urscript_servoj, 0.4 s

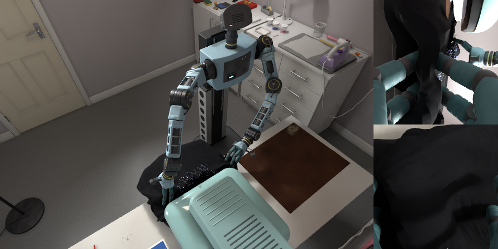R joints -64 130 -13 60 -41 37 -16, 397 -704 839, -5 -38 -93, -100 9 2, 112, tips 18 -66 131, 19 66 131, -19 65 131, -19 -69 130. L joints 62 -15 -119 46 -113 -23 13, 448 -302 836, 22 -96 -19, 4 -19 98, 0, tips 18 0 128, 19 -16 129, -19 -18 130, -19 0 128. Torso joints 694. Camera 995 -825 1991, -59 31 -74, 53 85 -7
servoj([-1.1173, 2.2682, -0.2215, 1.0505, -0.7104, 0.6469, -0.2799]) # right
rq_move(0) # right
set_thumb([0.018, -0.066, 0.131]) # right
set_index([0.019, 0.066, 0.131]) # right
set_middle([-0.019, 0.065, 0.131]) # right
set_ring([-0.019, -0.069, 0.130]) # right
servoj([1.0754, -0.2699, -2.0792, 0.8078, -1.9728, -0.3982, 0.2283]) # left
rq_move(254) # left
set_thumb([0.018, 0.000, 0.128]) # left
set_index([0.019, -0.016, 0.129]) # left
set_middle([-0.019, -0.018, 0.130]) # left
set_ring([-0.019, 0.000, 0.128]) # left
set_torso([0.694])

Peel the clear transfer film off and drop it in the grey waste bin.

servoj([-1.1503, 2.2706, -0.2009, 1.0184, -0.7046, 0.6590, -0.2849]) # right
set_thumb([0.018, -0.066, 0.132]) # right
set_middle([-0.019, 0.063, 0.132]) # right
set_ring([-0.019, -0.056, 0.135]) # right
servoj([1.0752, -0.2760, -2.0835, 0.7987, -1.9746, -0.3996, 0.2358]) # left
rq_move(255) # left
set_thumb([0.018, -0.015, 0.118]) # left
set_index([0.019, 0.012, 0.114]) # left
set_middle([-0.019, 0.012, 0.114]) # left
set_ring([-0.019, -0.025, 0.110]) # left
